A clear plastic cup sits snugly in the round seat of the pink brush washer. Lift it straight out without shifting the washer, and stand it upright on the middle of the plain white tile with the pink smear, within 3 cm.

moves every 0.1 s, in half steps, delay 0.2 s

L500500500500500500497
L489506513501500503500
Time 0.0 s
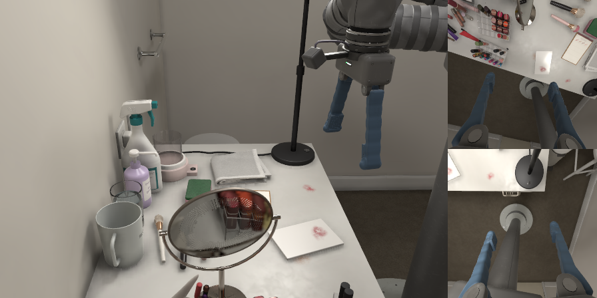C528 R598589536500600500480500598124e608525620 L551584407500600500480500598124e566545484

L472514531500502504493
L449526555500504509500
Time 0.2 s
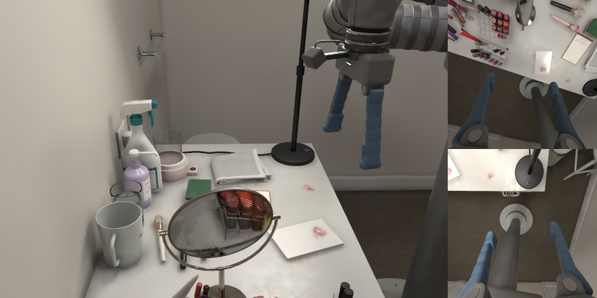C528 R598589536500600500480500598124e608525620 L551584407500600500480500598124e566545484

L428536576500508513495
L416542593500510518500
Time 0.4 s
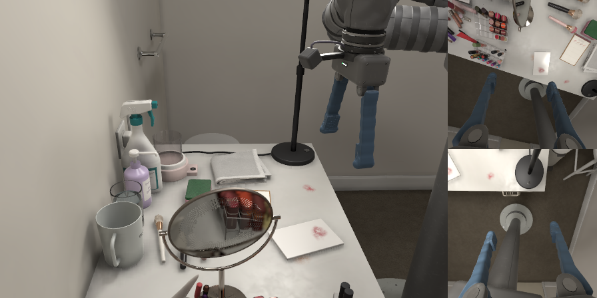C528 R598589536500600500480500598124e608525620 L549585409499600500480500598117e567546486

L409546601502510519496
L407548606503510521500
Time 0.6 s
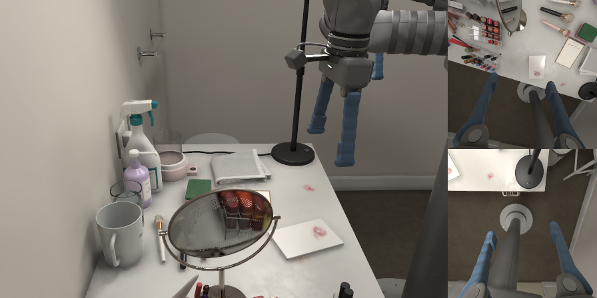C528 R598589536500600500480500598124e608525619 L543588416495600500482499598112e568550489

L406548608503510521495
L408548609502512523500
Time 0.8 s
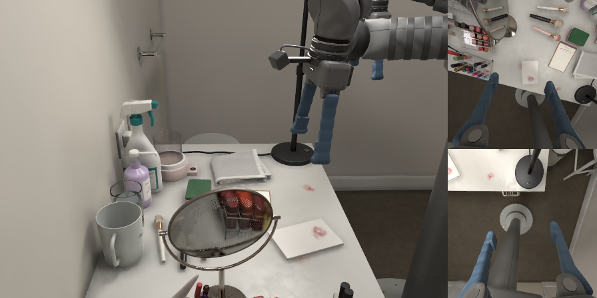C528 R598589536500600500480500598124e608525619 L535592424490599500485498599108e571557494

L407546611502512523496
L410546610502514523500
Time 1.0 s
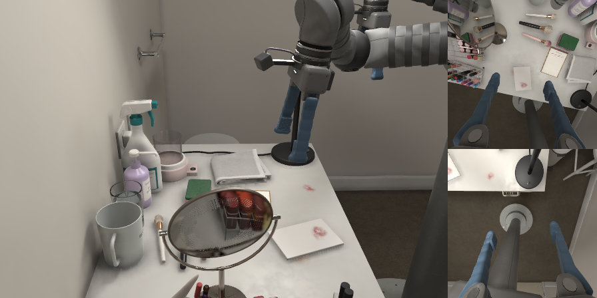C528 R598589536500600500480500598124e608525619 L527596433484599501488497599103e574564498

L410546612503514526500e545606495
L412548613503516526500
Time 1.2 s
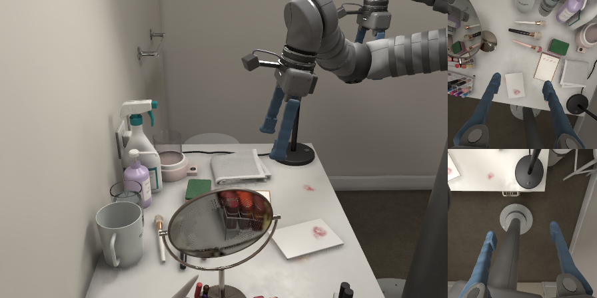C528 R598589536500600500480500598124e608525619 L520599441478598502492496600099e577572500

L413548616504516529500
L415548617504518529500
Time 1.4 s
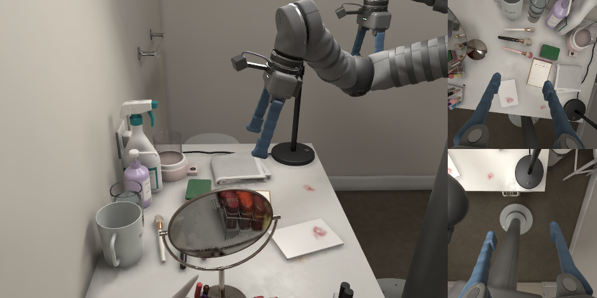C528 R598589536500600500480500598124e608525619 L513603451472596503496496600099e581581500

L414546618503520530500e542584467
L416544619504522533500e540576464
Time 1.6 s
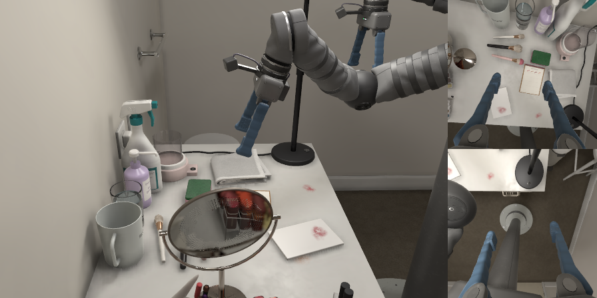C528 R598589536500600500480500598124e608525619 L505607460465594504501495600099e584589498

L418544620504522533500e538568463
L420544621505526536500e535556473
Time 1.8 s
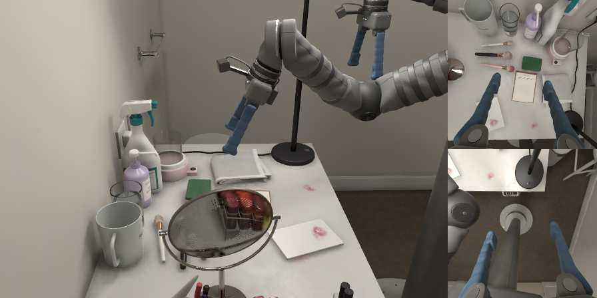C528 R598589536500600500480500598124e608525619 L499611469458591507507495600099e588596496

L420544621504528538500e534536499
L418542620506530538500e530520521
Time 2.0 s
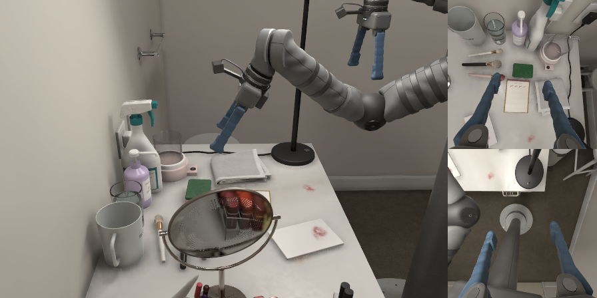C528 R598589536500600500480500598124e608525620 L492615479451587510513496599099e591602493

L416540619507532541500e523506531
L420534606507530537500e515498525
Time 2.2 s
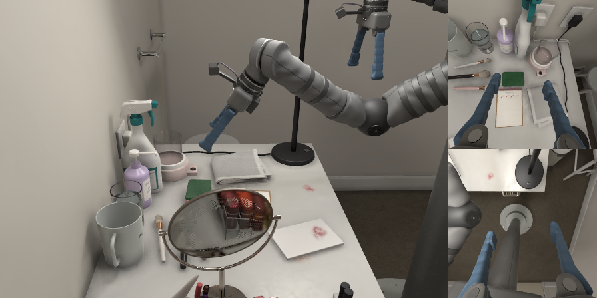C528 R598589536500600500480500598124e608525620 L486619489445582515522497598099e593605492

L429530588505526531500e504494515
L448518562504518524500
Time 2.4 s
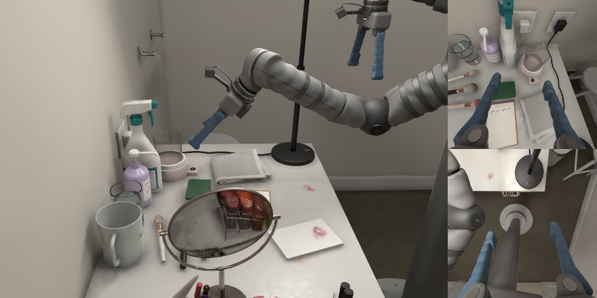C528 R598589536500600500480500598124e608525619 L479622499438576522531497595099e595606494

hold
hold
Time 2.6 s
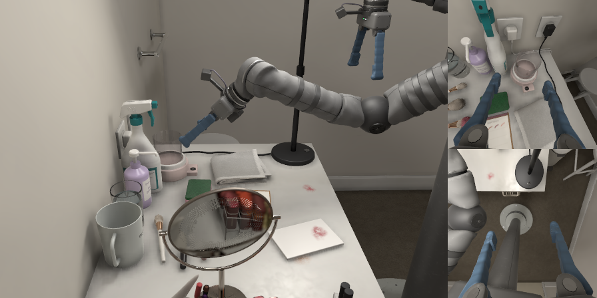C528 R598589536500600500480500598124e608525619 L474625506435570528538499593099e595605496

L493498501
hold
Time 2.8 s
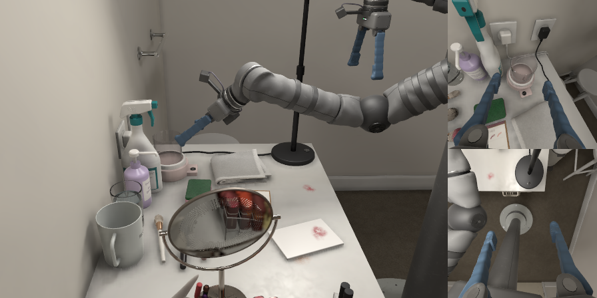C528 R598589536500600500480500598124e608525619 L472626509433568530540500591099e595605496

hold
L481512507
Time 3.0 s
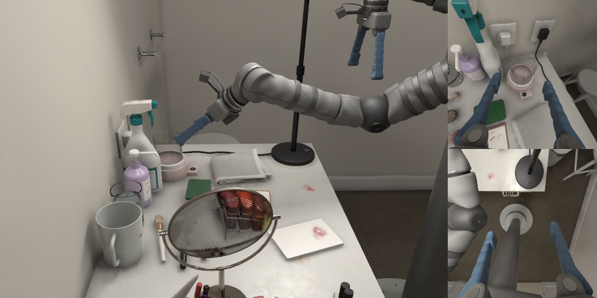C528 R598589536500600500480500598124e608525620 L471626509432567530541500591099e595605496

L466526515
L449538522
